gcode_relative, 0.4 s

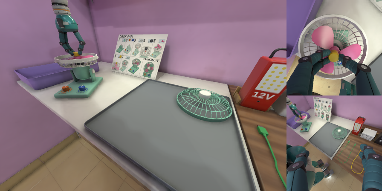R 308 -188 426, 39 63 -67, 79 -60 -11, 126, tips 0 -75 146, 12 74 147, -12 74 147. L 296 695 186, 1 0 -100, 71 -70 0, 18, tips 0 18 146, 12 -17 146, -12 -16 147. Base. Head 46 32. Camera 170 64 258, 59 61 -53, 72 -70 0

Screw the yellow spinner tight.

T2 G91 G1 X0.2 Y-0.5 Z-2.2 A0.0 B0.1 C-13.3 S1.8
T2 M100 (thumb) 0.0 -8.3 -4.1
T2 M100 (index) 0.0 6.8 -2.8
T2 M100 (middle) 0.0 6.0 -2.3
